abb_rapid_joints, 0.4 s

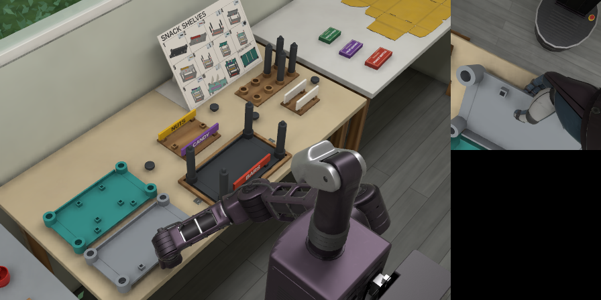R joints 56 4 -97 58 38 -71 -95, 551 -29 41, 82 -31 -48, -51 0 -86, 31, tips 13 18 104, 18 62 106, 3 61 105, -10 62 102, -23 64 92. Torso joints 793. Base. Camera -229 547 1405, 49 -51 -71, -72 -70 1
MoveAbsJ [56.4,3.8,-97.4,57.9,37.9,-71.2,-94.5], vmax, fine, tool0;
g_MoveTo 31.1;
Set_thumb [13.0,17.6,104.4];
Set_index [17.9,61.7,105.9];
Set_middle [3.1,60.9,105.3];
Set_ring [-10.2,61.8,102.4];
Set_little [-23.4,63.6,91.7];
Set_torso [793.4];
Set_base [0.0,0.0,0.0];

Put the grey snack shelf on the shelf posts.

MoveAbsJ [55.3,1.0,-96.8,54.3,34.0,-73.3,-85.3], vmax, fine, tool0;
g_MoveTo 29.4;
Set_thumb [13.1,17.6,104.4];
Set_index [17.5,58.2,105.5];
Set_middle [3.1,60.7,105.4];
Set_ring [-10.2,62.0,102.3];
Set_little [-23.3,63.4,91.7];
Set_base [0.1,0.0,0.0];
